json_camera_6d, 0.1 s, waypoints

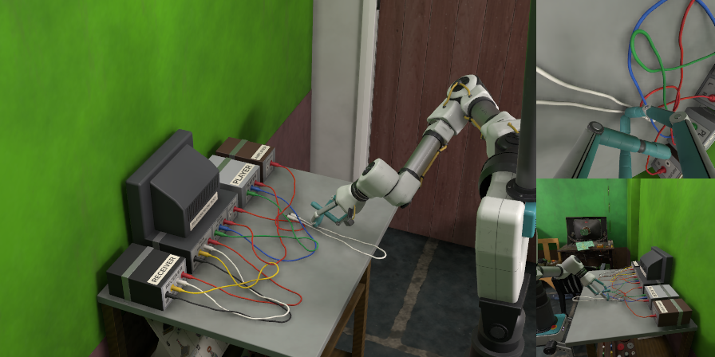R 142 130 2374, -50 46 74, -65 -76 3, 30, tips 0 53 154, 5 2 198, -5 2 198. Base. Camera 1454, -1 -83 -56
{"arm": {"position": [0.142, 0.130, 2.374], "rotation": [-0.569, 0.468, -0.676, -0.655, -0.755, 0.027], "gripper": 0.030, "thumb": [0.000, 0.053, 0.154], "index": [0.005, 0.002, 0.198], "middle": [-0.005, 0.002, 0.198]}, "base": [0.000, 0.000, 0.000]}

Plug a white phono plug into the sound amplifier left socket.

{"arm": {"position": [0.146, 0.135, 2.377], "rotation": [-0.567, 0.469, -0.678, -0.655, -0.755, 0.025], "gripper": 0.027, "thumb": [0.000, 0.053, 0.154], "index": [0.003, 0.002, 0.198], "middle": [-0.003, 0.002, 0.198]}, "base": [0.000, 0.000, 0.000]}
